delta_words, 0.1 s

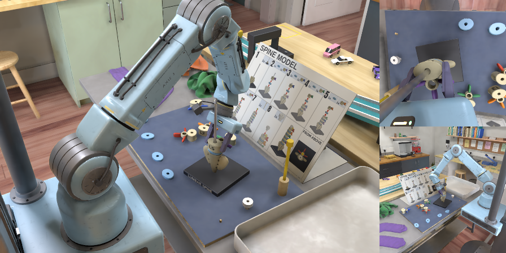R 46 732 959, -37 86 -36, -70 0 71, 50. Base. Camera 871, -1 58 82, 100 2 0

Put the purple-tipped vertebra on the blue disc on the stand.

R down 1 ccw 1 open 11 B500500500
